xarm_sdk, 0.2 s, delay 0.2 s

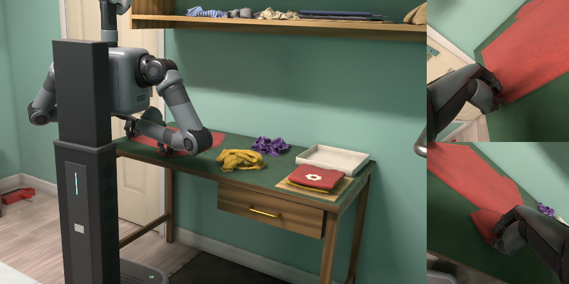R 310 -98 17, 2 0 -100, 98 -18 2, 13, tips 17 35 122, 25 63 124, 6 66 124, -14 61 121. L 448 196 16, 1 0 -100, -99 15 -1, 18, tips 17 -30 123, 25 -63 124, 6 -65 124, -14 -66 121. Base. Camera -1280 -1093 637, 86 41 -29, 44 -90 3
right.set_servo_cartesian([310.5, -98.1, 16.7, 179.0, -0.1, 79.6])
right.set_gripper_position(115)
right.move_thumb(17.3, 35.0, 121.7)
right.move_index(25.0, 62.9, 123.7)
right.move_middle(5.6, 66.1, 124.2)
right.move_ring(-13.9, 61.3, 121.2)
left.set_servo_cartesian([447.8, 196.1, 16.5, -179.7, 0.3, -98.3])
left.set_gripper_position(160)
left.move_thumb(17.0, -29.5, 122.9)
left.move_index(25.0, -63.2, 123.6)
left.move_middle(5.6, -65.1, 123.7)
left.move_ring(-14.2, -65.6, 121.1)
base.move(0.0, 0.0, 0.0)

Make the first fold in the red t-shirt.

right.set_servo_cartesian([310.7, -98.2, 15.3, 179.1, -0.1, 79.5])
right.set_gripper_position(157)
right.move_thumb(17.2, 30.1, 123.0)
right.move_index(25.0, 63.1, 124.8)
right.move_middle(5.6, 64.1, 125.2)
right.move_ring(-13.8, 63.8, 121.2)
left.set_servo_cartesian([447.6, 196.7, 14.3, -180.0, 0.3, -98.3])
left.set_gripper_position(163)
left.move_thumb(17.0, -30.5, 123.7)
left.move_index(25.1, -64.2, 125.2)
left.move_middle(5.6, -64.0, 125.0)
left.move_ring(-14.3, -64.4, 121.2)
